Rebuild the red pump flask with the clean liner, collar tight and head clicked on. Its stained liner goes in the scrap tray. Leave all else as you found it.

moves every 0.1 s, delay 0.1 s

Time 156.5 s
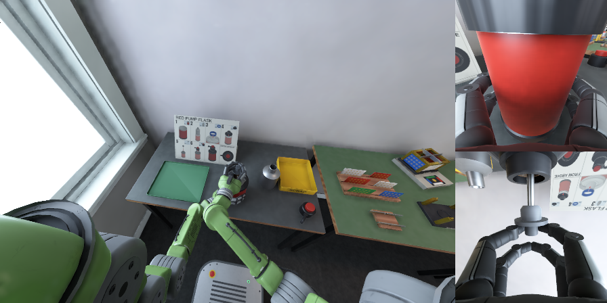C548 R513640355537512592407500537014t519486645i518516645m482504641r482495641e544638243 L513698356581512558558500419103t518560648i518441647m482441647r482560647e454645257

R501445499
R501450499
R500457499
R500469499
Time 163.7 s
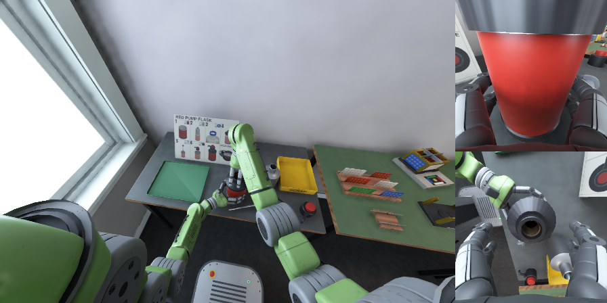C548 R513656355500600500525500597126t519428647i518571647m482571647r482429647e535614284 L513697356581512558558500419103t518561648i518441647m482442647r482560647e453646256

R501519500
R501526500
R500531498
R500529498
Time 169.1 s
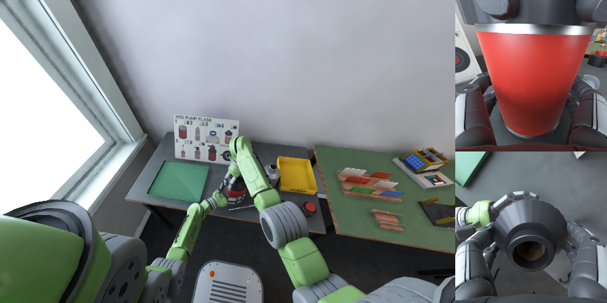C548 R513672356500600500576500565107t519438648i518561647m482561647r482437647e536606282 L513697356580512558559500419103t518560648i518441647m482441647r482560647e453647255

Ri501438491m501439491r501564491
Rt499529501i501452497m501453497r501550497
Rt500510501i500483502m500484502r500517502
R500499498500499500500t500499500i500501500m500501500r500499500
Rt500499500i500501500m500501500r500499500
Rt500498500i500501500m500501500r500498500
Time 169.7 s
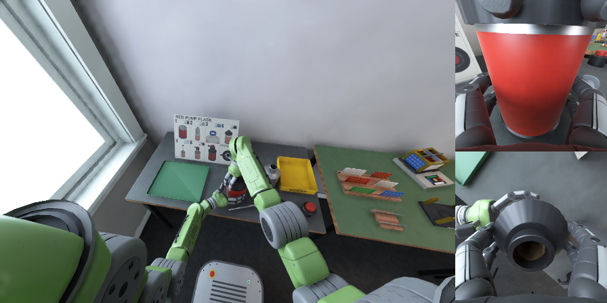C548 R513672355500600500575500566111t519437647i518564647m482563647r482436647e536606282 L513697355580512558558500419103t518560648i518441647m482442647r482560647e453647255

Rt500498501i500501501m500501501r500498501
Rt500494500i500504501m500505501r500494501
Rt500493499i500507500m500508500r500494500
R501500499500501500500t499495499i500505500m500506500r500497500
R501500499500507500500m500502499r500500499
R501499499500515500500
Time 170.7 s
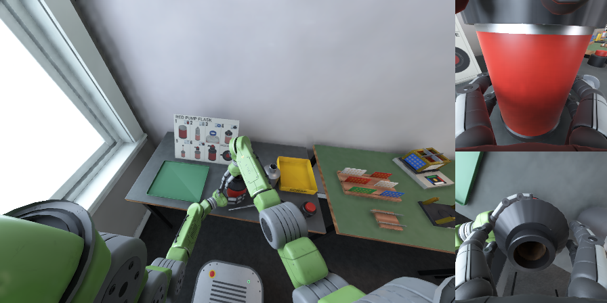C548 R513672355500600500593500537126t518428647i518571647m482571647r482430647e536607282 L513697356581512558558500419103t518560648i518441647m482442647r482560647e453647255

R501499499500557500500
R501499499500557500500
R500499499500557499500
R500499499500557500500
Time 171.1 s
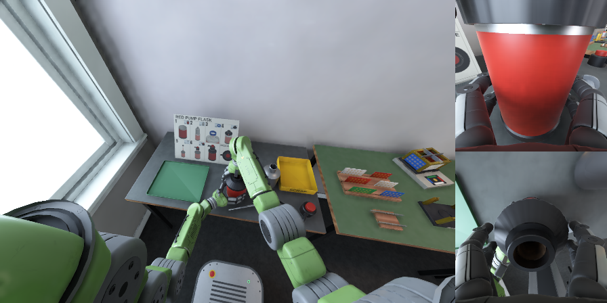C548 R513672356500600500592500462126t518429647i518571647m482571647r482429647e536611282 L513697356581512558558500419103t518560648i518441647m482442647r482560647e453647255

R500500499500557500500
R501500499500557500500
R500499499500557500500
R500499499500556500500
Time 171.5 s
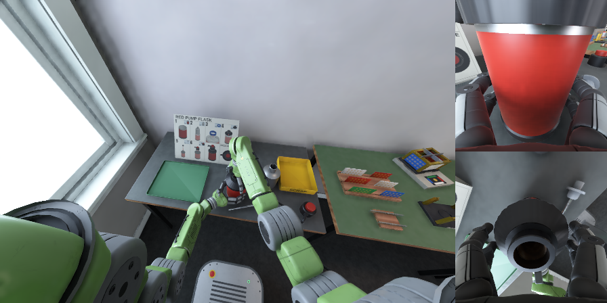C548 R513672356500600500536500407126t518429647i518571647m482571647r482429647e536614282 L513697356581512558558500419103t518560648i518441647m482442647r482560647e453647255

R500499499500557500500
R500500498500557500500
R501499499500557500500
R501499499500556500500
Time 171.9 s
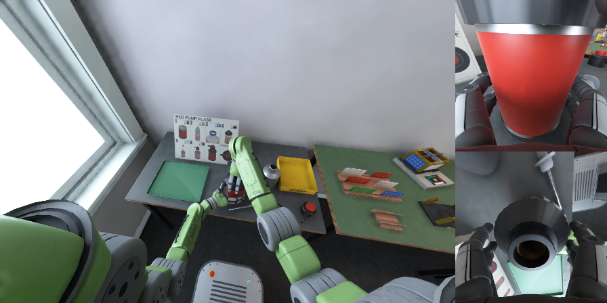C548 R513672355500600500449500414126t518429647i518571647m482571647r482429647e536618282 L513697356581512558558500419103t518560648i518441647m482442647r482560647e453647255

R500499499500557500500e500503502
R500500498500557500500
R500499499500557500500
R501499499500557500500
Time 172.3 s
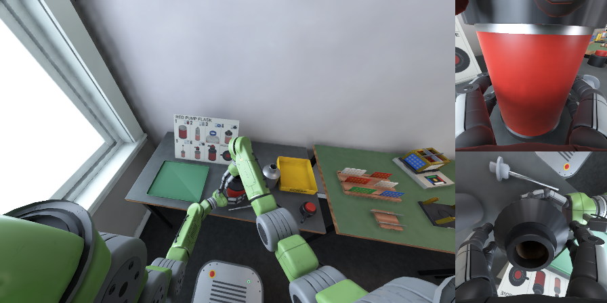C548 R513672355500600500403500476126t518429647i518571647m482571647r482429647e536620282 L513697356581512558558500419103t518560648i518441647m482442647r482560647e453647255

R500499499500557500500
R501500499500557500500
R500499499500557500500
R501499499500557500500
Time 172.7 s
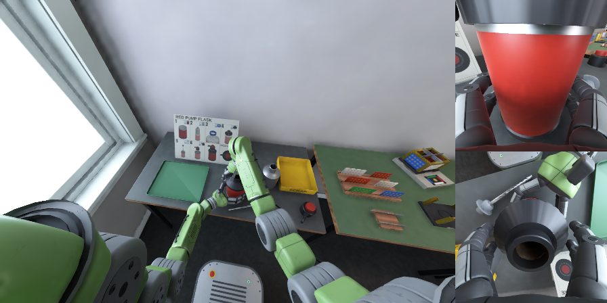C548 R513672355500600500411500545126t518429647i518571647m482571647r482429647e536622283 L513697356581512558558500419103t518560648i518441647m482442647r482560647e453647255

R500499499500557500500
R500499499501556500500
R500500499501551500500
R501500499500543500500
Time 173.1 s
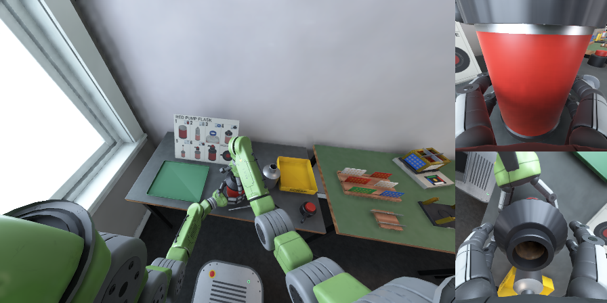C548 R513672356500600500471500596126t518429647i518571647m482571647r482429647e536625283 L513697356581512558558500419103t518560648i518441647m482442647r482560647e453647255

R501499499500532501500
R501499498500522500500
R500499499500511500500
hold
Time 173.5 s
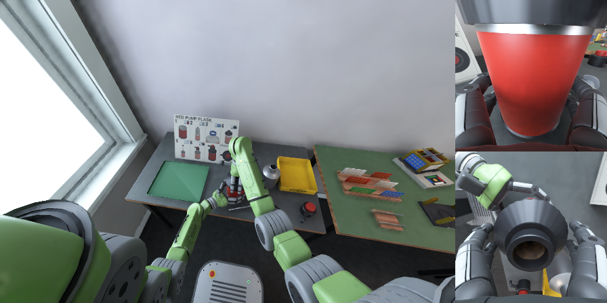C548 R513672355500600500521500598126t518429647i518571647m482571647r482429647e535626284 L513697356581512558558500419103t518560648i518441647m482442647r482560647e453647255

hold
hold
Rt500505500i500495500m500494500r500505500
Rt500511500i500490500m500489500r500511500
Rt500511500i500489500m500488500r500511500
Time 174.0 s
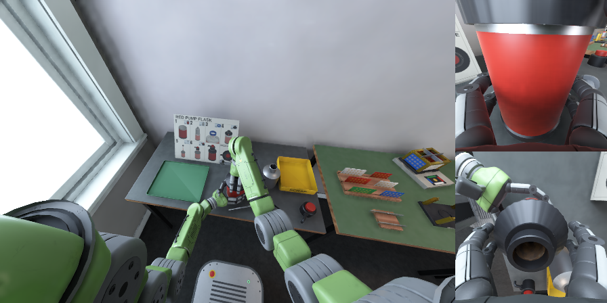C548 R513672356500600500522500598116t518434647i518567647m482566647r482434647e536626284 L513697356581512558558500419103t518560648i518441647m482442647r482560647e453647255

Ri500490500m500491500r500510500
Rt500504502i500492502m500488503r500510502
Rt500521504i500467503m500463503r500534503
Rt500538501i500445496m500441495r500556496
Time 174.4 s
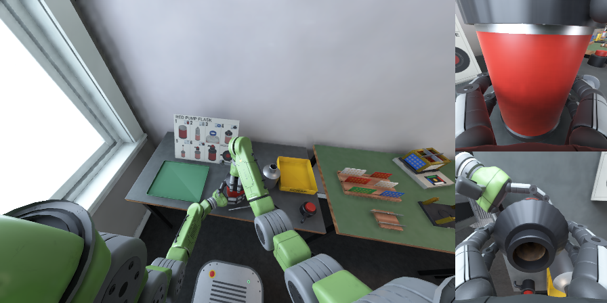C548 R513672356500600500522500598111t518436647i518563647m482564646r482437646e536626284 L513697355581512558558500419103t518560648i518441647m482442647r482560647e453647255

Rt500542499i500440493m500436491r500563492
R501499498501497500500
R501499498501490500500
R501499499500480500500i500440492
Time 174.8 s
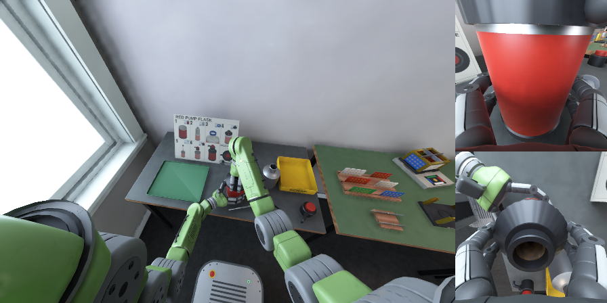C548 R513672355500600500519500598107t520438648i518561648m482562647r482438647e536626283 L513697355581512558558500419103t518561647i518441647m482442647r482560647e453647255

R501499499500469500500
R501499499501458500500
R500499499501450500500e500493498 Le501500501
R501499499500445500500
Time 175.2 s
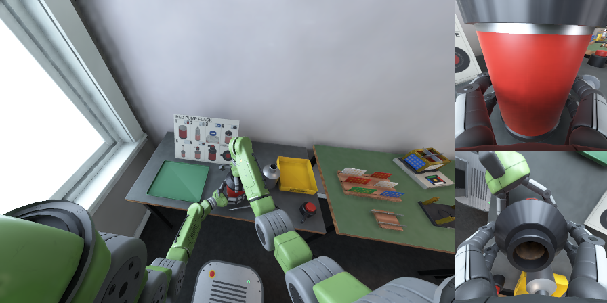C548 R513672355500600500471500596107t520438648i518561648m482562647r482438647e536625283 L513697356580512558559500419103t518561648i518441647m482442647r482560647e453647255

R501499499501444500500
R501499499501443500500
R500499499501443500500
R500499499500443500500
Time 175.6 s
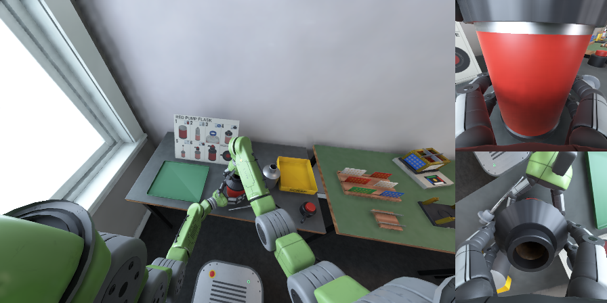C548 R513672355500600500412500547107t520438648i518561648m482562647r482438647e536623283 L513697356580512558559500419103t518560648i518441647m482442647r482560647e453647255

R501499499500442500500
R501499499500443501500
R500499499500443501500
R500499499500443500500i501440492m501437490r501562491
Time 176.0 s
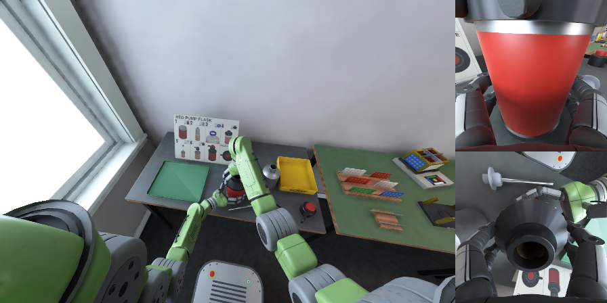C548 R513672355500600500405500469107t520438648i518561648m482562647r482438647e536620283 L513697356580512558559500419103t518560648i518441647m482441647r482560647e453647255

R500499499500443500500i501440492m501437490r501562491
R500499499500443501500t498540499i501440492m501437490r501562491
R500499499500443501500i501440492m501437490r501562491e501490500 Le500500500
R500499499500443501500i502440492m501437490r502562491
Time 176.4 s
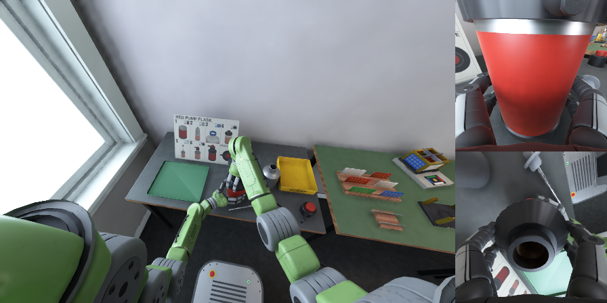C548 R513672355500600500457500410107t520438648i518561648m482562647r482438647e536618282 L513697356580512558558500419103t518560648i518441647m482441647r482560647e453647255

R500499499500443500500i502440492m502437490r502562491
R500499499500443500500i502440492m502437490r502562491
R500499499500443500500i502440492m502437490r502562491
R500499499500444500500i502440492m502437490r502562491
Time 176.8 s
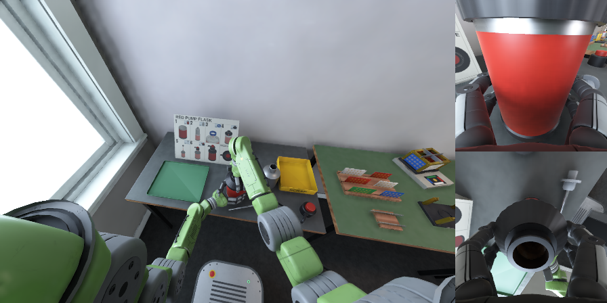C548 R513672356500600500536500407107t520438648i518561648m482562647r482438647e536614282 L513697356581512558558500419103t518560648i518441647m482441647r482560647e453647255

R500499499500444500500i502440492m502437490r502562491
R500499499500443500500i502440492m502437490r502562491
R500499499500443500500i502440492m502437490r502562491
R500498499500443500500i502440492m502437490r502562491
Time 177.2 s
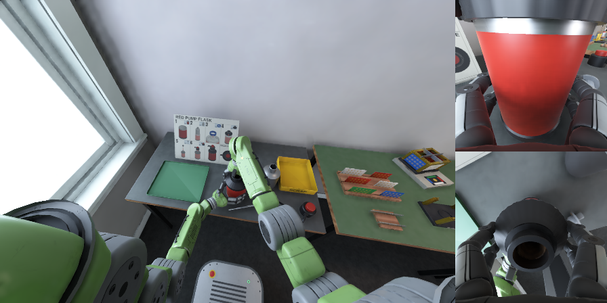C548 R513672356500600500592500461107t520438648i518561648m482562647r482438647e536611282 L513697355581512558558500419103t518560648i518441647m482441647r482560647e453647255

R500498499500443500500t498540499i502440492m502437490r502562491
R500497499500447500500i502440492m502437490r502562491
R501497498500453500500i502440492m502437490r502562491e500488501 Le500500500
R501496498500462500500i502440492m502437490r502563491
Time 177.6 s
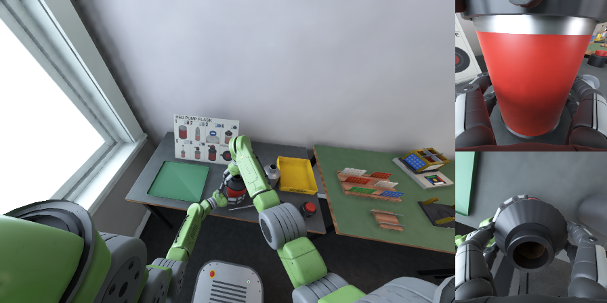C548 R513671356500600500593500536107t520438648i518561648m482562647r482438647e536608282 L513697355581512558558500419103t518560648i518441647m482442647r482560647e453647255

R501496499500473500500i503440492m502437490r502563491
R500497499500484500500i503440492m502437490r503563491
R500498499500493500500i503440492m503436490r503563491
Ri503440492m503436490r503563491
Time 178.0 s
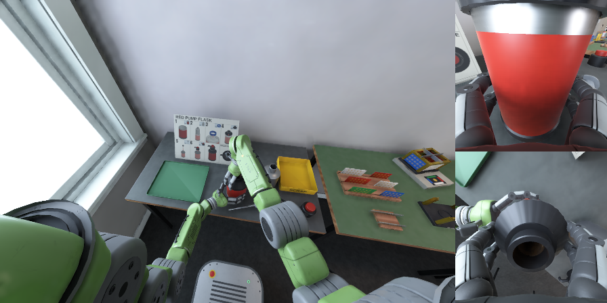C548 R513670356500600500575500566107t520438648i518561648m482562647r482438647e536605282 L513697355581512558558500419103t518561648i518441647m482442647r482560647e453647255

Ri503440492m503436490r503563491
Ri503440492m503436490r503563491
R501495499i503440492m503436490r503563491
R501490499i503440492m503436490r503563491
R500481499i503440492m503436490r503563491
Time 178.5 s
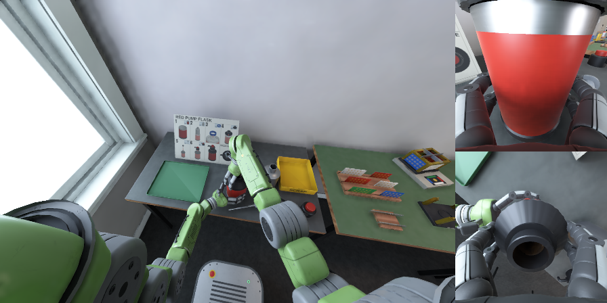C548 R513669356500600500575500566107t520438648i518561648m482562647r482438647e536605282 L513697356581512558558500419103t518560648i518441647m482442647r482560647e453647255

R500471499i503440492m503436490r503563491
R504462498500505500500i503440492m503436490r503563491
R510461495500512500500i503440492m503436490r503563491
R521470492500517500500i503440492m503436490r503563491
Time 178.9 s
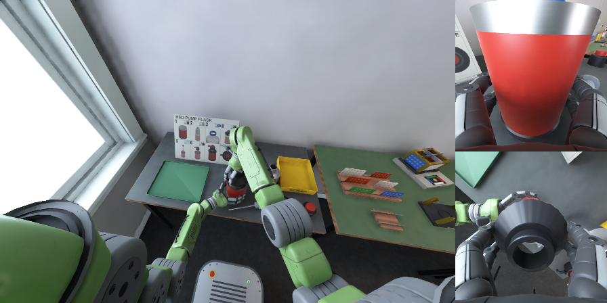C548 R514657355500600500578500562107t520438648i518561648m482562647r482438647e536600281 L513697355581512558558500419103t518561648i518441647m482442647r482560647e453647255

R532485488500519500500t497540499i503440492m503436490r503563491e514501489
R542501485499521500500i503440492m503436490r503563491e518514485 Le500498502
R548514483499523500500i504440492m503436490r503563491
R550524482499525500500i504441492m503436490r503563491
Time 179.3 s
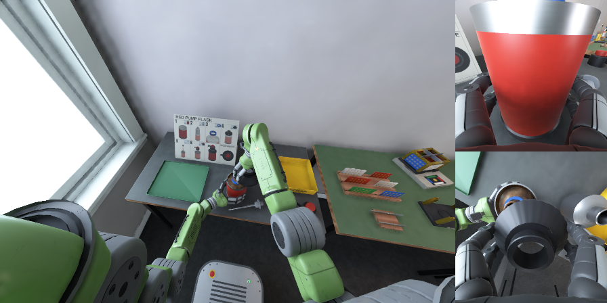C548 R528653351500600500592500538107t519438648i518561648m482562647r482438647e542601276 L513697356581512558558500419103t518560648i518441647m482441647r482560647e453647255

R549530482499526500500i504441492m503436490r503563491e517528481 Le500501501
R546532483500526500500i504440492m503436490r504563491
R544535484500525499500i504440492m504436490r504563491 Lr500439489
R542537485500525499500i504441492m504436490r504563491
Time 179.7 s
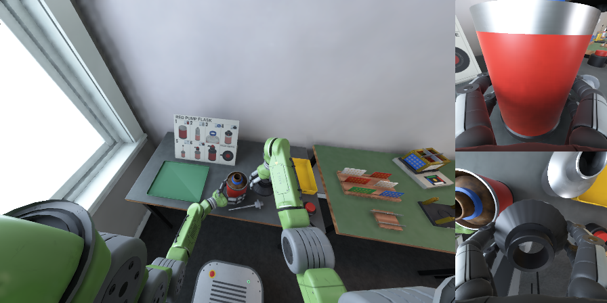C548 R547665344499600500600501503107t519438648i518561648m482562647r482438647e549611268 L513697356581512558558500419103t518560648i518441647m482442647r482560647e453647255

R540539486500525499500i504441492m504436490r504563491
R538541486500525500500i504441492m504436490r504563491
R537543486500525500500i504440492m504436490r504563491
R533545488500525499500i504440492m504436490r504563491
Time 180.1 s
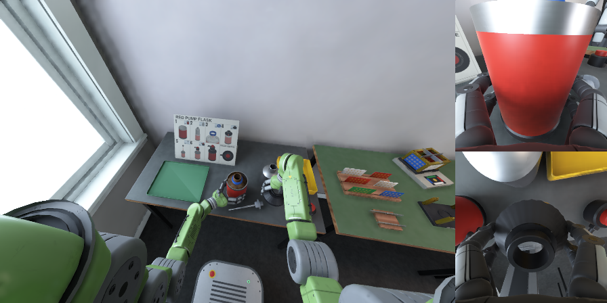C548 R565685338498600500593501463107t519438648i518561648m482562647r482438647e554622261 L513697356581512558558500419103t518561647i518441647m482442647r482560647e453647255

R528546490500525499500i504441492m504436490r504563491
R520544492500520499500i504441492m504436490r504563491
R510538495500513500500i504441492m504436490r504563491
R502528499501506500500i504440492m504436490r504563491
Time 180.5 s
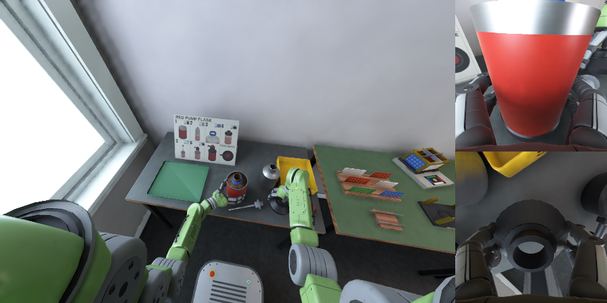C548 R573701335499600499580500440107t519438648i518561648m482562647r482438647e556627261 L513697356581512558558500419103t518561647i518441647m482442647r482560647e453647255

R500519499i504441492m504436490r504563491
R499509499501500499500i504441492m504436490r504563491
R499503499i504441492m504436490r504563491
Ri504440492m504436490r504563491
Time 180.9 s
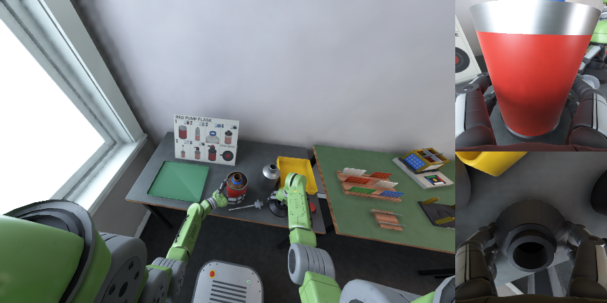C548 R574708335499600500578500437107t519438648i518561648m482562647r482438647e556630261 L513697356581512558558500419103t518560648i518441647m482442647r482560647e453647255

Ri504440492m504436490r504563491
Ri504440492m504436490r504563491
Rt498520502i502469501m502466501r502533501
Rt501500500i500500501m500500501r500500501
Rt500499500i500501500m500501500r500499500
R500501499t500499500i500502500m500501500r500499500
Rt499499500i500501500m500501500r500499500
Rt500498500i500502500m500502500r500498500
Rt499493500i500508500m500507500r500493500
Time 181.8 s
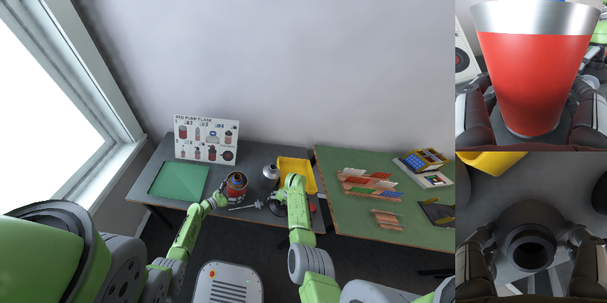C548 R574708335500600500578500437114t519434647i518564648m482566647r482435647e556630261 L513697356581512558558500419103t518561647i518441647m482442647r482560647e453647256

Ri500510499m500506500
R500498499t499496500i500510499m500503500r500497500
R500495499t500500499i500506499
R500482499i500501500r500501500
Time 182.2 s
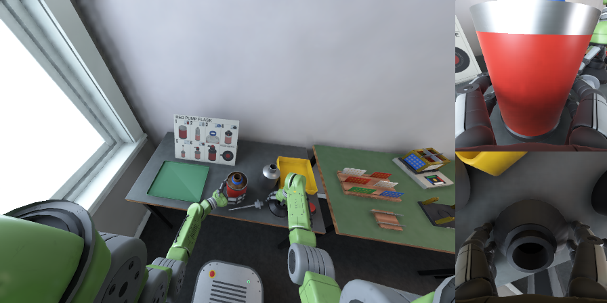C548 R574708335499600500578500437126t518428647i518575647m482572647r482429647e556630261 L513697356581512558558500419103t518561647i518441647m482442647r482560647e453647255

R499464499i500496501
R498449500i500495501
R495442501i500496500
R488441503
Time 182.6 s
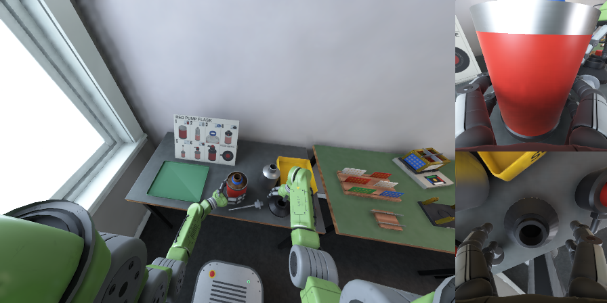C548 R573693335499600501578501437126t518429646i518572647m482571647r482430647e556627259 L513697356581512558558500419103t518560648i518441647m482442647r482560647e453647255

R480444506
R471449509
R463455511
R456462513
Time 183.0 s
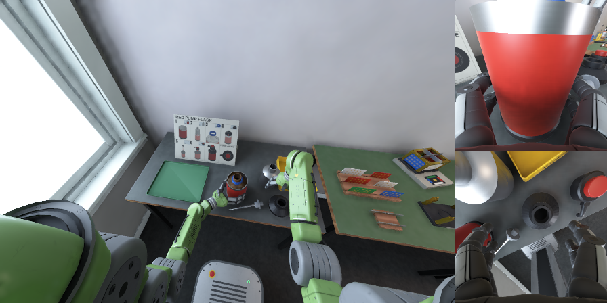C548 R565671338500600501578501437126t518429646i518571647m482571647r482430647e554620261 L513697356581512558558500419103t518561647i518441647m482442647r482560647e453647256

R451468516
R448475517
R446481517500500500500
R445487517
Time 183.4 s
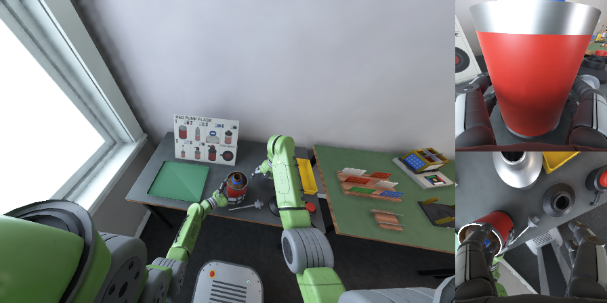C548 R545659345500600500578500437126t518429646i518571647m482571647r482429647e549613268 L513697356581512558558500419103t518561647i518441647m482442647r482560647e453647255

R444491517
R447496516
R451500515
R462503512
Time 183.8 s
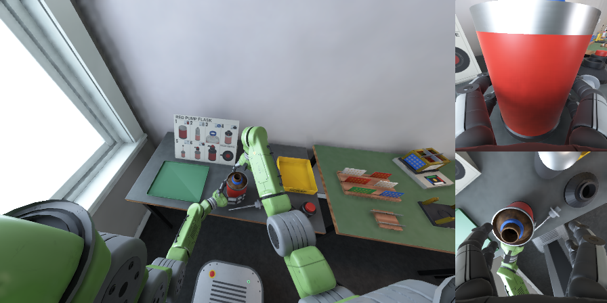C548 R520656353501600500578499437126t518429646i518571647m482571647r482429647e539610280 L513697356581512558558500419103t518561647i518441647m482442647r482560647e453647255

R475505508
R488505503
R496503500
R500500499
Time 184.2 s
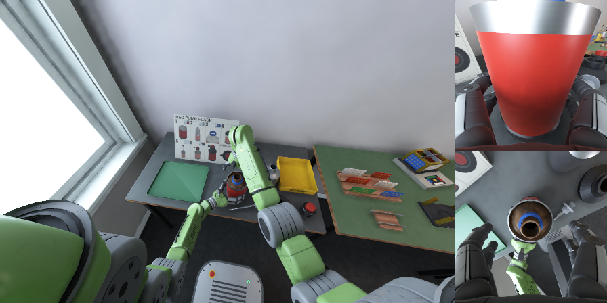C548 R513658355500600500578500437126t518429646i518571647m482571647r482429647e536610283 L513697355581512558558500419103t518561648i518441647m482442647r482560647e453647255

hold
hold
R501503499t500506501i500495500m500495500r500505500
R500508499t500511501i500489500m500490500r500510500
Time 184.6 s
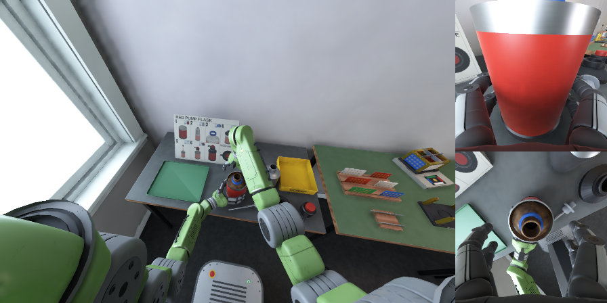C548 R513658355500600500578500437126t518429646i518571647m482571647r482430647e536610283 L513697356581512558558500419103t518561648i518441647m482442647r482560647e453647255

R500515499t500512500i500489499m500489499r500511499e500505499
R500518499t500509499i500490499m500490499r500510499e500505499
R501517499t500505500i500489500m500489500r500510500
R501511499t500504500i500488500m500488500r500512500
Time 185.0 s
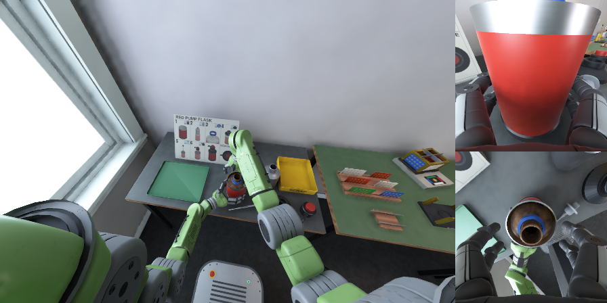C548 R513665355500600500578500437097t518443647i518556646m482556646r482444646e536612282 L513697356581512558558500419103t518561647i518441647m482442647r482560647e453647255

R500505499t500505500i500487500m500487500r500512500
Rt500507500i500488500m500488500r500512500
Rt500508500i500488500m500488500r500512500
R501499499t500508500i500488500m500488500r500512500
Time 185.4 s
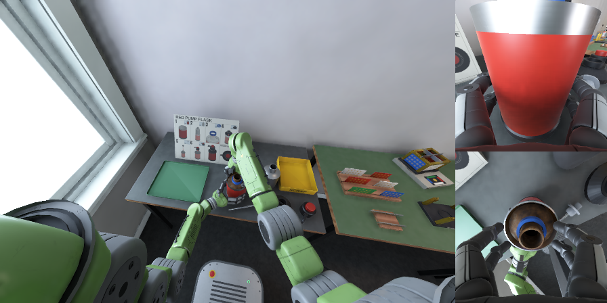C548 R513667355500600500578500437078t518449647i518543647m482543647r482456647e536613282 L513697356581512558558500419103t518561648i518441647m482442647r482560647e453647255

Rt500509500i500495500m500490500r500510500
Rt500509500i500495500m500495500r500505500
Rt500510500i500496500m500497500r500504500
Rt500501500i500498500m500498500
